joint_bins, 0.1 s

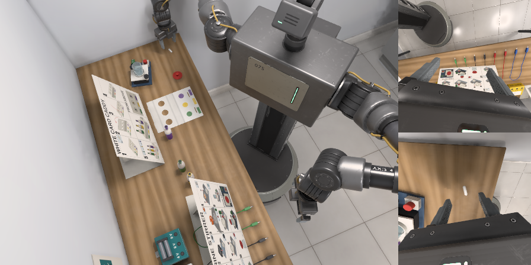R joints 81 134 -129 97 -44 1 -20, -68 -679 68, 0 0 -100, -95 31 0, 64. L joints 132 37 -124 134 -63 19 125, 399 259 327, 0 0 -100, 83 55 0, 110. Torso joints 855. Base. Camera 719 159 1338, -31 -28 -91, -57 82 -6

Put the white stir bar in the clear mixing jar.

129 128 128 128 128 128 127 148 128 128 128 128 128 128 128 255 128 128 128 128
